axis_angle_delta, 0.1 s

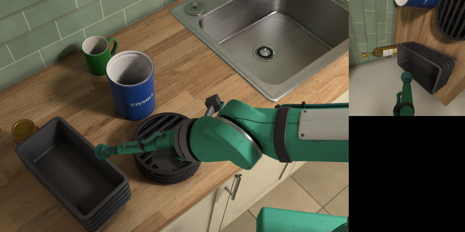R 145 549 248, 13 80 -59, -11 -58 -81, 40. Camera -198 359 911, 56 8 -83, 13 -99 0

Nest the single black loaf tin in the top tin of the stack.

done
